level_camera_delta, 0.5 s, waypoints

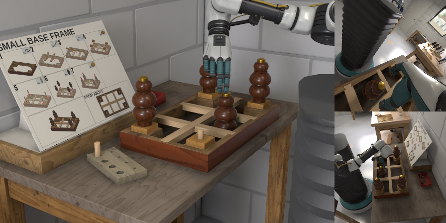R 155 400 1344, -1 100 0, -9 -1 -100, 84, tips 15 -3 124, 24 96 126, 6 96 125, -10 40 66, -22 39 60. Base. Camera 566, 0 34 94, 100 1 0

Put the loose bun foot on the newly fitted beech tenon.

R506578504501498499499t500500500i500500500m500500500r500500500l500500500 B500500500
